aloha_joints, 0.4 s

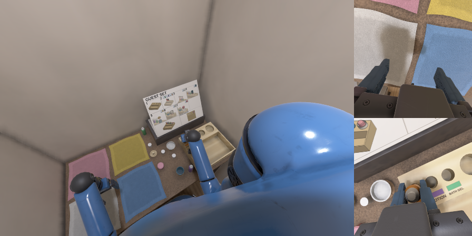R joints 14 -12 116 -1 -74 1, 458 -309 120, 48 -13 -87, -25 -97 0, 29. L joints 4 -8 119 0 -111 -4, 377 237 126, 0 0 -100, 1 -100 0, 94. Torso joints 790. Base. Camera 97 -37 891, 55 -31 -78, -49 -87 0
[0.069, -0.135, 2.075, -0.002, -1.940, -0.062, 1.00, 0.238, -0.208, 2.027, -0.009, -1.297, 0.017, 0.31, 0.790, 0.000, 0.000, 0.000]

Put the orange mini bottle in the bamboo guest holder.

[0.069, -0.135, 2.075, -0.002, -1.940, -0.062, 1.00, 0.238, -0.211, 1.995, -0.009, -1.262, 0.018, 0.24, 0.790, 0.000, 0.000, 0.000]
